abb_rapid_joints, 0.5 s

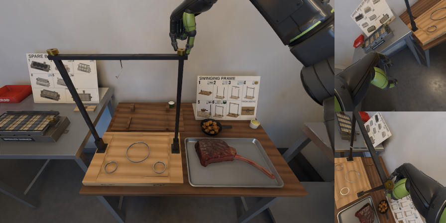R joints 109 18 -65 67 87 -90 12, 554 -41 1303, 1 -1 -100, 77 63 0, 18, tips 14 24 124, 15 70 125, 6 43 75, -10 40 66, -21 39 59. L joints 90 138 -89 114 104 -57 -23, 180 580 1024, -2 -1 -100, -100 -9 2, 42, tips 15 -18 124, 24 -75 125, 7 -76 125, -10 -40 66, -22 -39 60. Torso joints 458. Base. Head 0 41. Camera 106 3 1436, 76 0 -65, 0 -100 0
T_ROB_R: MoveAbsJ [109.4,18.2,-64.6,66.6,86.6,-89.6,11.9], vmax, fine, tool0;
T_ROB_R: g_MoveTo 17.6;
T_ROB_R: Set_thumb [14.4,24.0,124.5];
T_ROB_R: Set_index [15.1,70.2,125.5];
T_ROB_R: Set_middle [5.9,43.1,74.5];
T_ROB_R: Set_ring [-9.8,40.3,65.6];
T_ROB_R: Set_little [-21.3,39.1,59.0];
T_ROB_L: MoveAbsJ [89.9,137.9,-88.9,113.5,104.3,-57.3,-22.9], vmax, fine, tool0;
T_ROB_L: g_MoveTo 42.1;
T_ROB_L: Set_thumb [15.2,-18.3,124.4];
T_ROB_L: Set_index [23.9,-75.2,125.4];
T_ROB_L: Set_middle [6.6,-75.6,125.2];
T_ROB_L: Set_ring [-10.1,-40.5,66.0];
T_ROB_L: Set_little [-21.6,-38.9,59.7];
Set_torso [457.9];
Set_base [0.0,0.0,0.0];
Set_head [-0.1,40.6];

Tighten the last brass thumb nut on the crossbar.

T_ROB_R: MoveAbsJ [110.5,17.4,-64.2,64.8,86.8,-90.4,11.2], vmax, fine, tool0;
T_ROB_R: g_MoveTo 17.5;
T_ROB_R: Set_thumb [14.7,23.9,124.5];
T_ROB_R: Set_index [14.8,70.0,125.4];
T_ROB_R: Set_middle [5.8,43.2,74.7];
T_ROB_R: Set_ring [-9.8,40.3,65.8];
T_ROB_R: Set_little [-21.6,39.2,58.9];
T_ROB_L: g_MoveTo 42.5;
T_ROB_L: Set_thumb [15.0,-18.4,124.4];
T_ROB_L: Set_index [24.2,-74.9,125.3];
T_ROB_L: Set_middle [6.4,-76.4,125.1];
T_ROB_L: Set_ring [-10.2,-40.1,65.6];
T_ROB_L: Set_little [-21.0,-38.9,59.1];
Set_base [-0.1,0.0,0.0];
